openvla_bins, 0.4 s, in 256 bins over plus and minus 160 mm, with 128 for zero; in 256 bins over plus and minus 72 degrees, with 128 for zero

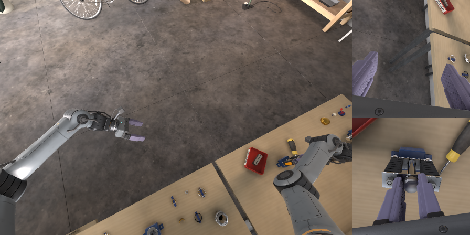R 694 228 795, 0 40 91, 74 -61 27, 22. L -183 70 746, 80 24 54, 28 66 -70, 94. Base. Camera 972, 0 -40 -92

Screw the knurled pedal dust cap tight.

128 128 128 128 162 206 0 128 128 128 128 128 128 255 128 128 128
